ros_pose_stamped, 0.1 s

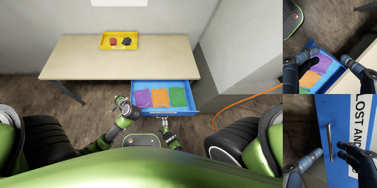R 302 -197 712, 89 0 -45, 45 0 89, 30, tips 0 -24 145, 12 23 147, -12 23 147. L 349 140 983, 26 22 -94, 72 60 34, 43, tips 0 31 145, 12 -29 147, -12 -30 147. Base. Head 0 63. Camera 93 0 1644, 45 0 -89, 0 -100 0
right_pose: {position: {x: 0.3018, y: -0.1970, z: 0.7117}, orientation: {x: 0.602, y: 0.603, z: 0.371, w: 0.370}}
right_gripper: {position: 0.0302}
right_thumb: {thumb_x: 0.0000, thumb_y: -0.0241, thumb_z: 0.1455}
right_index: {index_x: 0.0115, index_y: 0.0230, index_z: 0.1468}
right_middle: {middle_x: -0.0115, middle_y: 0.0233, middle_z: 0.1467}
left_pose: {position: {x: 0.3491, y: 0.1405, z: 0.9825}, orientation: {x: 0.415, y: 0.893, z: 0.158, w: 0.072}}
left_gripper: {position: 0.0429}
left_thumb: {thumb_x: 0.0000, thumb_y: 0.0306, thumb_z: 0.1454}
left_index: {index_x: 0.0115, index_y: -0.0293, index_z: 0.1468}
left_middle: {middle_x: -0.0115, middle_y: -0.0296, middle_z: 0.1467}
base: {forward: 0.0000, left: 0.0000, turn_left: 0.000}
head: {pan: 0.000, tilt: 1.100}

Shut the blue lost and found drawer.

right_pose: {position: {x: 0.3180, y: -0.1973, z: 0.7033}, orientation: {x: 0.602, y: 0.603, z: 0.370, w: 0.370}}
right_gripper: {position: 0.0298}
right_thumb: {thumb_x: 0.0000, thumb_y: -0.0236, thumb_z: 0.1454}
right_index: {index_x: 0.0115, index_y: 0.0232, index_z: 0.1461}
right_middle: {middle_x: -0.0115, middle_y: 0.0232, middle_z: 0.1461}
left_pose: {position: {x: 0.3489, y: 0.1401, z: 0.9826}, orientation: {x: 0.416, y: 0.893, z: 0.158, w: 0.072}}
left_gripper: {position: 0.0431}
left_thumb: {thumb_x: 0.0000, thumb_y: 0.0312, thumb_z: 0.1456}
left_index: {index_x: 0.0115, index_y: -0.0294, index_z: 0.1467}
left_middle: {middle_x: -0.0115, middle_y: -0.0304, middle_z: 0.1464}
base: {forward: -0.0001, left: 0.0000, turn_left: 0.000}
head: {pan: 0.001, tilt: 1.099}
